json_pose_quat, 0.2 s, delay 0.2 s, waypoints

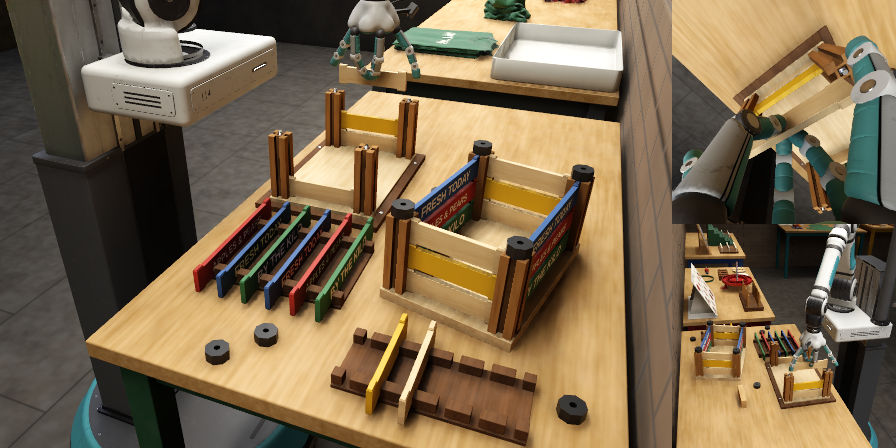R 324 337 197, 0 0 -100, 0 -100 0, 4, tips 0 -10 146, 89 -29 145, 6 8 146, -6 8 146, -100 -33 140. Base. Camera 722 -842 558, -32 80 -51, 93 38 0
{"arm": {"position": [0.324, 0.337, 0.197], "rotation": [0.001, -1.000, 0.001, 0.001], "gripper": 0.004, "thumb": [0.000, -0.010, 0.146], "index": [0.089, -0.029, 0.145], "middle": [0.006, 0.008, 0.146], "ring": [-0.006, 0.008, 0.146], "little": [-0.100, -0.033, 0.140]}, "base": [0.000, 0.000, 0.000]}

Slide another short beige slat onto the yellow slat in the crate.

{"arm": {"position": [0.324, 0.337, 0.194], "rotation": [-0.001, -1.000, -0.001, -0.007], "gripper": 0.005, "thumb": [-0.001, 0.012, 0.130], "middle": [-0.007, -0.010, 0.131], "ring": [0.005, -0.006, 0.135]}, "base": [0.000, 0.000, -0.001]}
